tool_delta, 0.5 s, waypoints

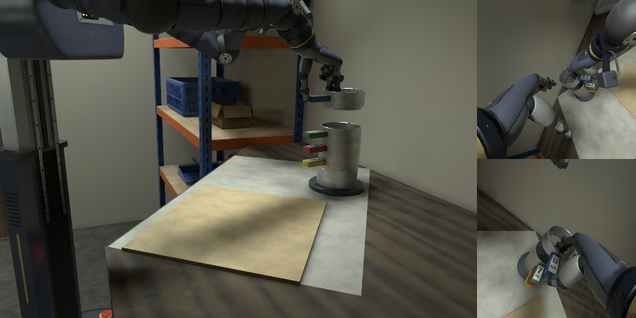R 195 99 963, 8 99 11, 88 -12 45, 55, tips 15 11 124, 23 81 125, 6 81 125, -10 43 56, -22 42 51. L 118 -49 1079, 0 100 0, -95 0 32, 96, tips 15 12 123, 21 -106 124, 4 -106 125, -13 -107 122, -28 -104 102. Camera 348, 0 26 96, 100 -1 0

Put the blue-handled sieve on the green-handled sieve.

R498495544500500501485t501525496i499487498m499488497r500500500l500500500 L501500500500500500500
